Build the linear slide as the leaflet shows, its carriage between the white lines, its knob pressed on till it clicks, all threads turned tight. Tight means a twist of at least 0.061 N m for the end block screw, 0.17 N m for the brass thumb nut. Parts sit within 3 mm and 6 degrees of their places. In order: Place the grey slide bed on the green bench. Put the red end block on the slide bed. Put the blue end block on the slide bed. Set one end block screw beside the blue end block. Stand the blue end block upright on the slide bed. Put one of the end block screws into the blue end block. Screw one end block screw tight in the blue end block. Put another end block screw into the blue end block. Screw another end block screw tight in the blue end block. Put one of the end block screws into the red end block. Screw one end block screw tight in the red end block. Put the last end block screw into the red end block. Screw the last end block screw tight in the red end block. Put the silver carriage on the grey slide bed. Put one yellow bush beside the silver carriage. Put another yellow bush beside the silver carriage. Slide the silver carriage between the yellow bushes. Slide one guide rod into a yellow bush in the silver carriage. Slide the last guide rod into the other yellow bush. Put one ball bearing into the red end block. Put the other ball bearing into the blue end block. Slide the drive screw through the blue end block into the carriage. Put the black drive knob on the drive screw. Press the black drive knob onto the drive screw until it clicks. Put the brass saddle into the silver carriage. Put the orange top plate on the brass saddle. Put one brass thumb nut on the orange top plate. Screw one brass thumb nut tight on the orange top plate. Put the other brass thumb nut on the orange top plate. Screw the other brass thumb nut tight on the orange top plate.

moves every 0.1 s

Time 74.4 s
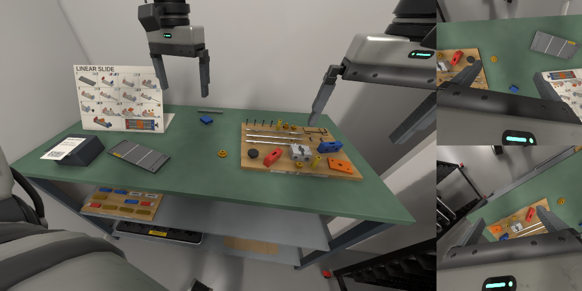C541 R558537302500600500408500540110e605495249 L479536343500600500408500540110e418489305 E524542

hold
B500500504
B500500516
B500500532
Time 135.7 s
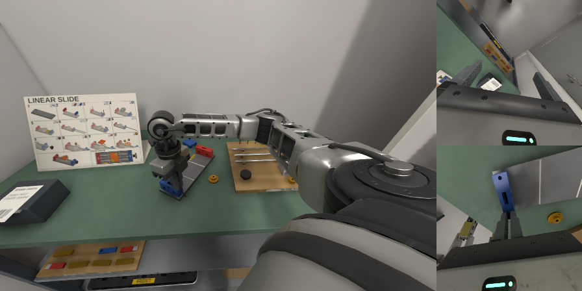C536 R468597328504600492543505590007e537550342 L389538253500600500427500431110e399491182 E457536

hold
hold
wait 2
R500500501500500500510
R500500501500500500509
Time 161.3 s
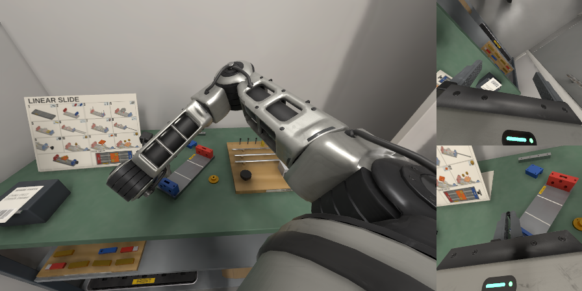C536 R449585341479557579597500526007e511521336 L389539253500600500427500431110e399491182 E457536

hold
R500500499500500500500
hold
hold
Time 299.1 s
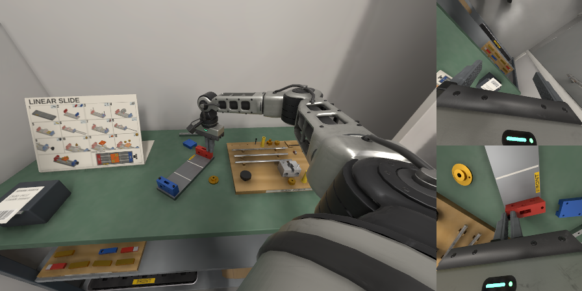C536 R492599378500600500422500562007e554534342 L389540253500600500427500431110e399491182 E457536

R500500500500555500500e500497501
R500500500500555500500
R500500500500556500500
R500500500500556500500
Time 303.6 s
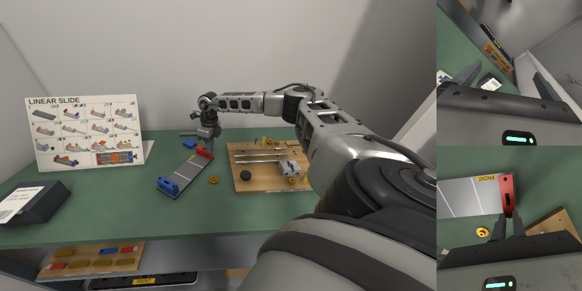C536 R492599378499600500530500595015e554534342 L389540253500600500427500431110e399490182 E457536

R500500500500445500500
R500500500500444500500
R500500500500444500500
R500500500500445500500
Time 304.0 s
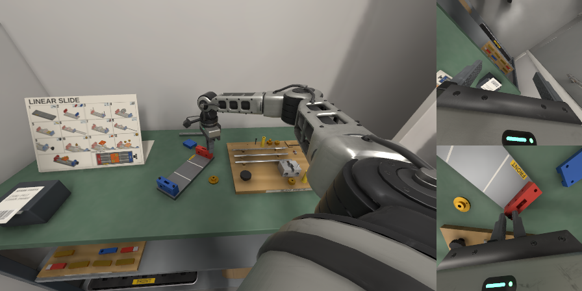C536 R492599378500600500449500586015e554534342 L389540253500600500427500431110e399490182 E457536

R500500500500445500500e501497500
R500500500501444501500
R499500500500448501485
R500500500500468500500
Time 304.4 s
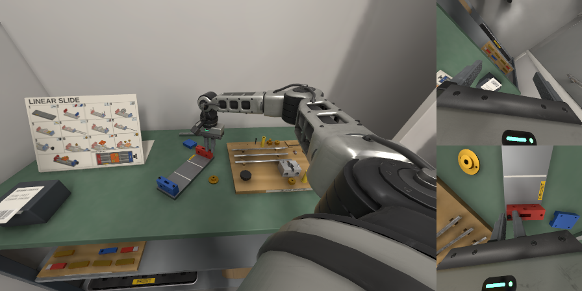C536 R492599378499600500403499526015e554534342 L389540253500600500427500431110e399490182 E457536

R500500500
hold
R500500500500500500500
hold
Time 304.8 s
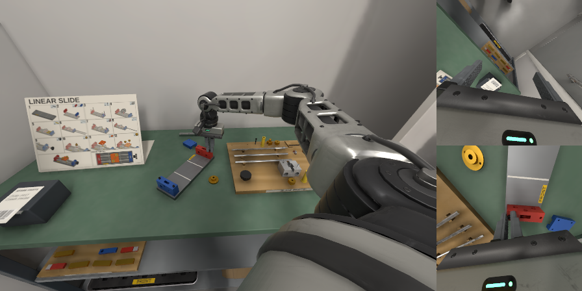C536 R492599378499600500402499522007e554534342 L389540253500600500427500431110e399490182 E457536

hold
hold
R500500500500504500500
R500500500500523500500
R500500500500544500500
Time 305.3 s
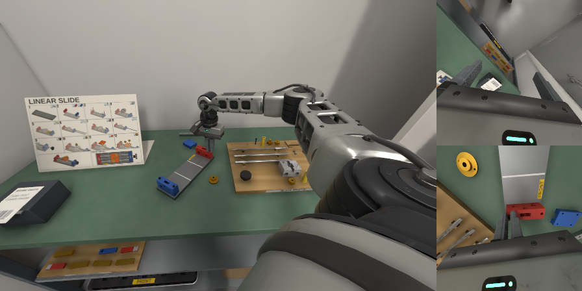C536 R492599378499600500411499545007e554534342 L389540253500600500427500431110e399490182 E457536

R500500500500553500500
R500500500499555500500e499497501
R500500500499556500500
R500500500500556499500
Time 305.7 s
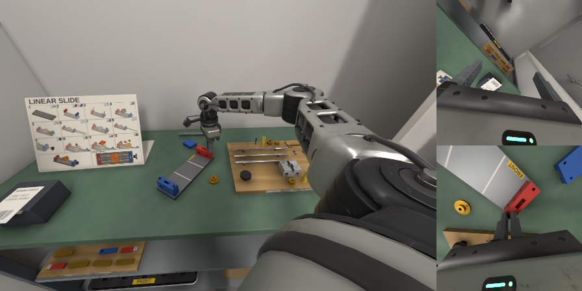C536 R492599378499600500473500596007e554534342 L389540253500600500427500431110e399490182 E457536

R501500500500555499500
R501500500499555500500
R501500499499555500500
R501500499500556500500
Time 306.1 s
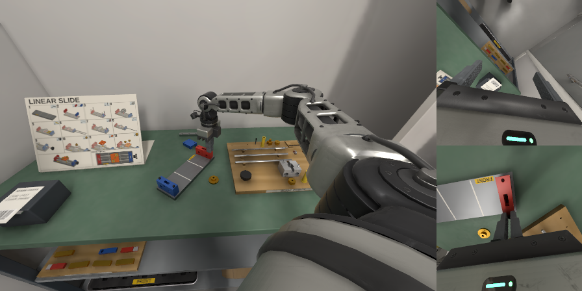C536 R492599378499600500553500585007e554534342 L389540253500600500427500431110e399490182 E457536

R501500499500556499500e500497501
R500500499499555499500
R500500499499555500500
R500500498499555500500
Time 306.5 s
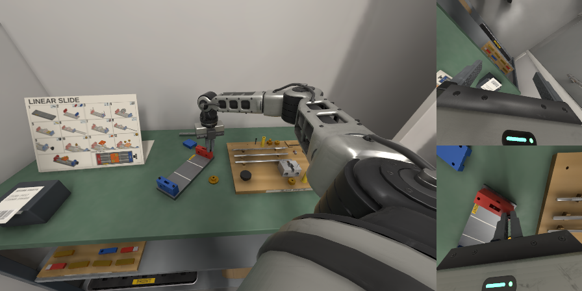C536 R492599378499600500599501517007e554534342 L389540253500600500427500431110e399490182 E457536

R500500498499555500500
R500500498499556500500e500498501
R500500498499556500500
R499500498499555500500
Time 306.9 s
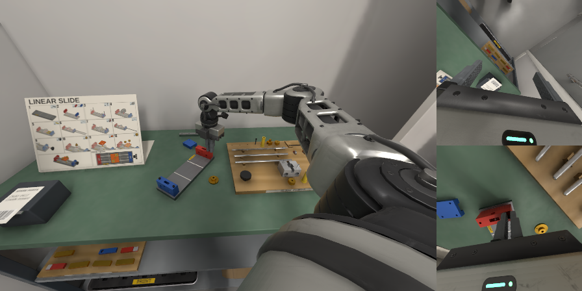C536 R492599378499600500578501438007e554533342 L389540253500600500427500431110e399490182 E457536

R499500498499555500500
R499500499499555500500
R499500499499555500500e499498501
R499500499499552500500
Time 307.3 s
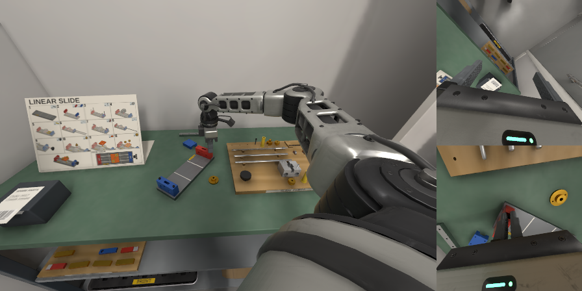C536 R492599378500600500507500400007e554534342 L389540253500600500427500431110e399490182 E457536

R499500499500532500500
R499500499500511500500
hold
hold
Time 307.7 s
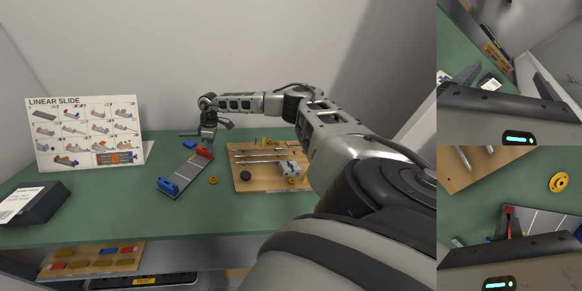C536 R492599378500600500488500401007e554534342 L389540253500600500427500431110e399490182 E457536

R499500499500499500510
R499500499500499500508
R499500500
hold
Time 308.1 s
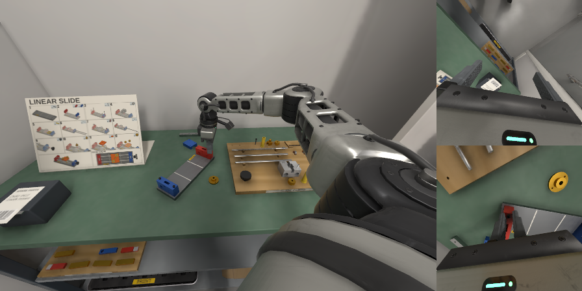C536 R492599378500600500488500401015e554534342 L389540253500600500427500431110e399490182 E457536

R500500500499496500500
R500500500500477500500
R500500500500456500500
R501500500500447500500
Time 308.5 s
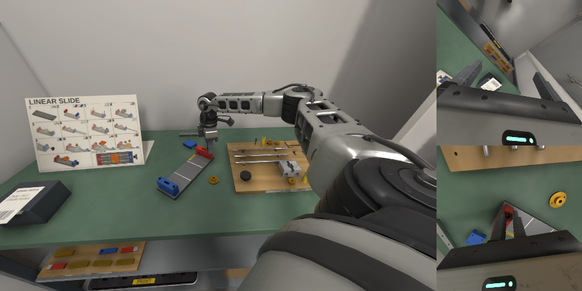C536 R492599378500600500522500402015e554534342 L389540253500600500427500431110e399490182 E457536

R500500500500445500500
R500500500500444501500e501498500
R500500500500444501500 Le499503500
R500499501501445500500
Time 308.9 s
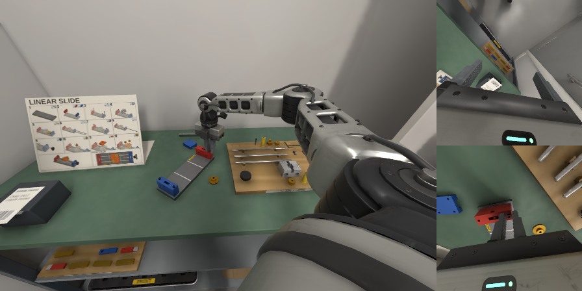C536 R492599378500600499592500461015e554534342 L389540253500600500427500432110e399490182 E457536

R500500500501445500500
R500500500500445500500e501498500
R500500500500444500500
R499500500500444501500
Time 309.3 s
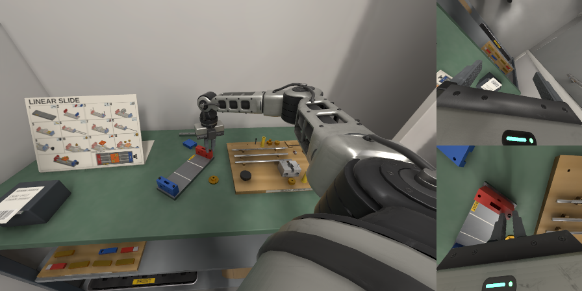C536 R492599378500600500591500542015e554534342 L389540253500600500427500431110e399491182 E457536

R500501500500445500500
R501500500501445500500
R500499500500444501500
R500500500500445500500e499498501
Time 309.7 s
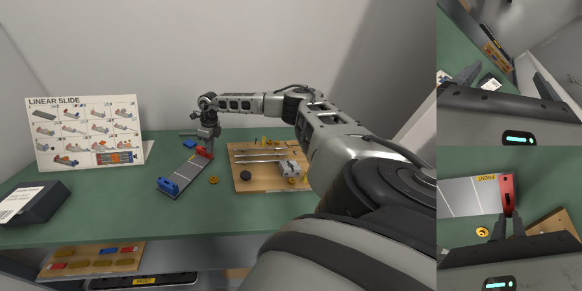C536 R492599378500600500530501596015e554534342 L389540253500600500427500431110e399491182 E457536

R500500500500445500500
R499500500500444501500
R500500500500445500500
R500500500501445500500
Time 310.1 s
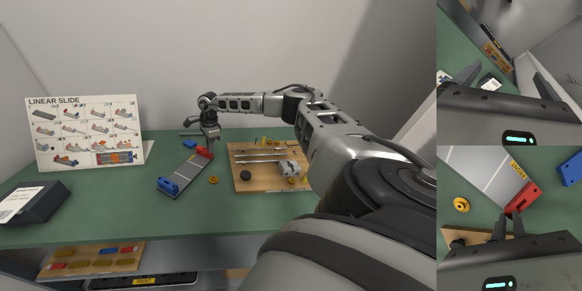C536 R492599378500600500449500586015e554534342 L389540253500600500427500431110e399491182 E457536

R500500500500444500500
R501500500500444500500e501498500
R500500500500449500485
R500500500500468500500
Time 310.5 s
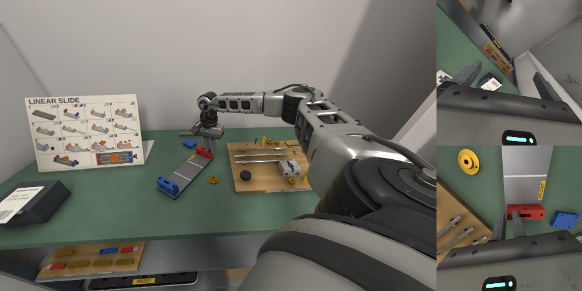C536 R492599378500600500404500526007e554534342 L389540253500600500427500431110e399491182 E457536

hold
hold
R500500500500504500500
R500500500500523500500
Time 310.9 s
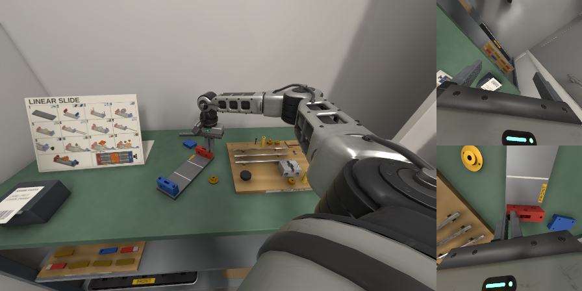C536 R492599378500600500403500524007e554534342 L389540253500600500427500431110e399491182 E457536

R500500500500544500500
R500500500500554500500
R500500500500555500500e499498501
R500500500500555500500
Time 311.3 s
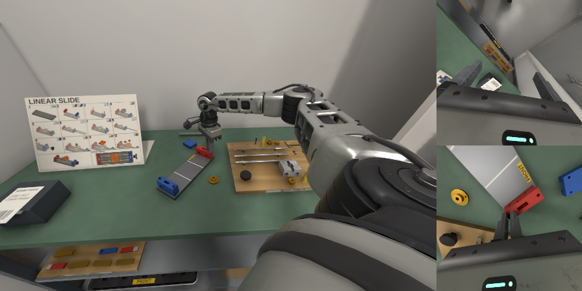C536 R492599378500600500453500588007e554534342 L389540253500600500427500431110e399491182 E457536

R500500500500555500500
R501500500499556500500
R501500499499556500500
R501500499500555500500e500498501
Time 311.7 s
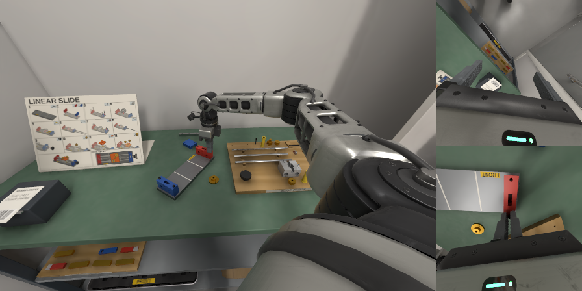C536 R492599378499600500535500594007e554534342 L389540253500600500427500431110e399491182 E457536

R501500499500555499500
R500500499499556499500
R500500499499555500500
R500500499499555500500
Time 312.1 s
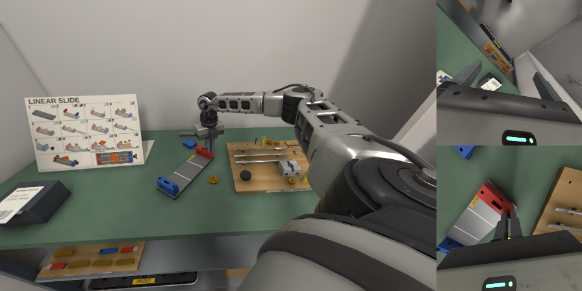C536 R492599378499600500593501537007e554534342 L389540253500600500427500431110e399491182 E457536

R500500498499555500500e500497501
R500500498500555500500
R500500498500556500500
R500500498499556500500
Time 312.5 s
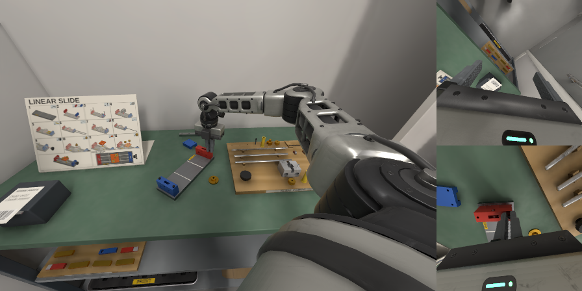C536 R492599378499600501589501455007e554534342 L389540253500600500427500431110e399491182 E457536

R499500498498555500500
R499500498499555500500
R499500499499555500500e499497501
R499500499499555500500
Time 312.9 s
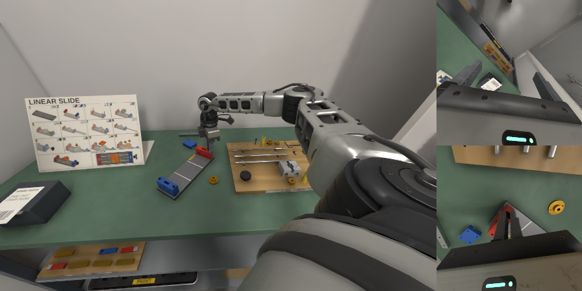C536 R492600378500600500527500404007e554534342 L389540253500600500427500431110e399491182 E457536

R499500499499552500500
R499500499500532500500
R499500499500511500500
hold
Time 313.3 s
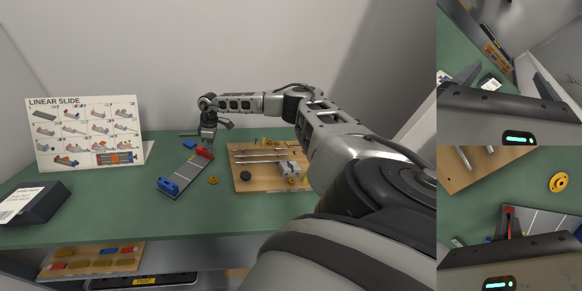C536 R492600378500600500488500401007e554534342 L389540253500600500427500431110e399491182 E457536

hold
R499500499500499500510
R499500499500499500508
R500500500500496500500
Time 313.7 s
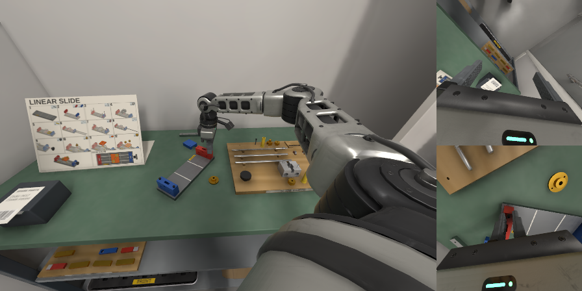C536 R492600378500600500489500401015e554534342 L389540253500600500427500431110e399491182 E457536

R500500501500477501500
R500500501500456501500
R500500500500446500500
R500500500500445500500
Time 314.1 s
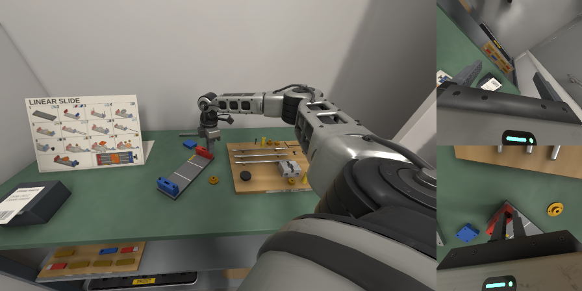C536 R492600378499600500551500414015e554534342 L389540253500600500427500431110e399491182 E457536

R500500500500445500500e500498501
R500500500501444500500
R499499500501444500500
R500499500500445500500
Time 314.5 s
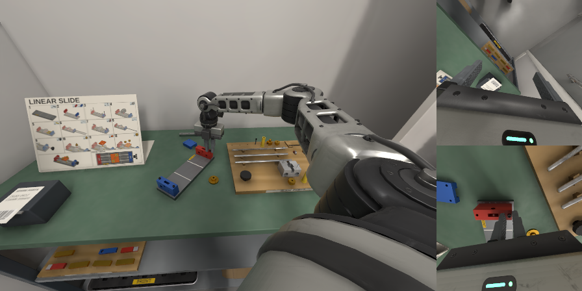C536 R492599378500600500598500480015e554534342 L389540253500600500427500431110e399491182 E457536

R500500500500445500500
R500501500500444501500
R500500500500444501500e501498500
R500500500501445500500
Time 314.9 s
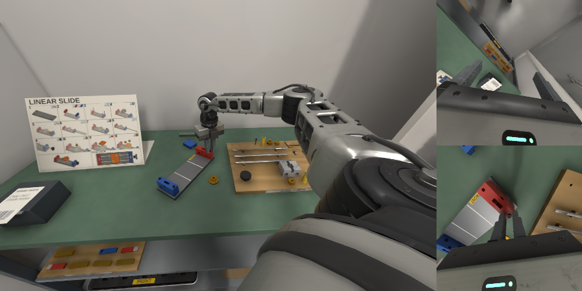C536 R492599378499600500580501560015e554534342 L389540253500600500427500432110e399491182 E457536

R500500500501445500500
R500500500500445500500
R500500501500445500500
R500500500500444500500
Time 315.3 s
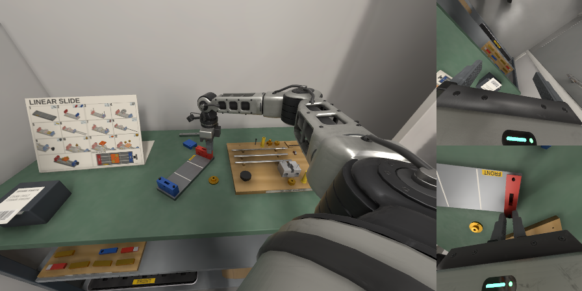C536 R492600378500600500509500600015e554535342 L389540253500600500427500431110e399491182 E457536

R500500500500444500500
R500500500500445501500e501498500
R500500500500445501500
R500500500500444500500
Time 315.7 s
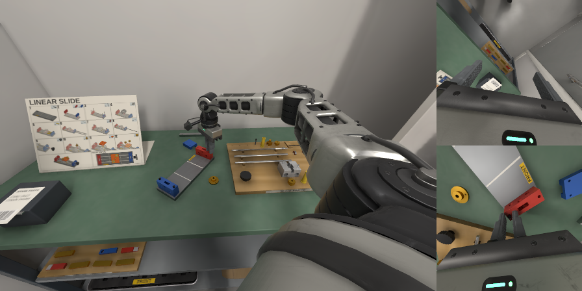C536 R492600378499600500432500574015e554535342 L389540253500600500427500431110e399491182 E457536

R500500500501444500500
R500500500501449500485
R501500500500468500500
R500500500
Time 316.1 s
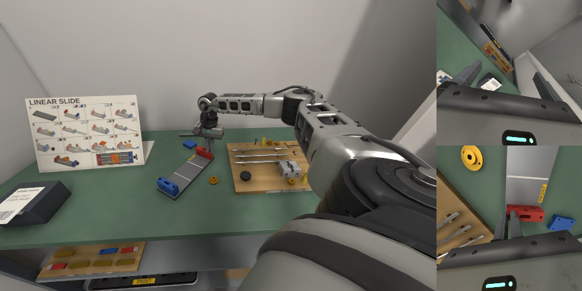C536 R492600378499600500402499522007e554535342 L389540253500600500427500431110e399491182 E457536

hold
R500500500500504500500
R500500500500523500500
R500500500500544500500e500496501
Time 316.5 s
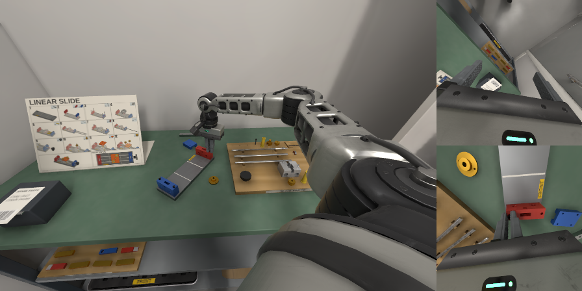C536 R492600378499600500411500545007e554535342 L389540253500600500427500431110e399491182 E457536

R500500500500554500500
R500500500499555500500
R500500500499555500500
R500500500500555499500
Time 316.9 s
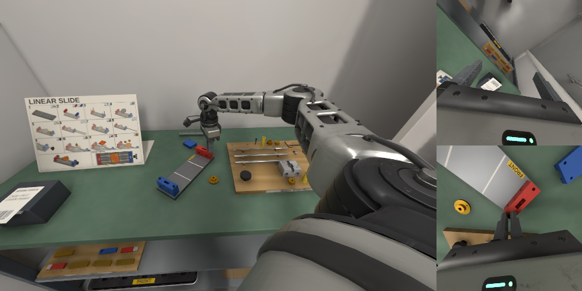C536 R492599378499600500473500596007e554534342 L389540253500600500427500431110e399491182 E457536

R500500500500555499500
R500500499500556500500
R500500499500556500500
R500500499499555500500e500497501
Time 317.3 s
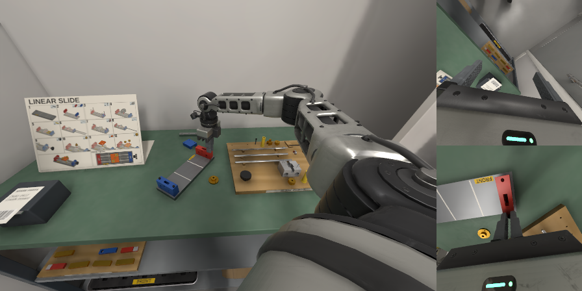C536 R492599378500600500554500584007e554534342 L389540253500600500427500431110e399491182 E457536

R500500499499555500500
R500500499499556500500
R500500499499556500500
R500500499499555500500
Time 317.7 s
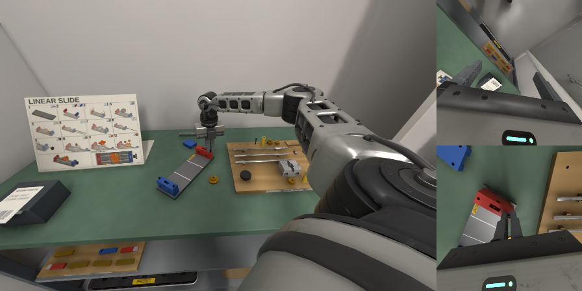C536 R492599378499600500599501516007e554534342 L389540253500600500427500431110e399491182 E457536

R500500499500555500500
R500500499500555500500e500497501
R500500499499555500500
R500500499499556500500
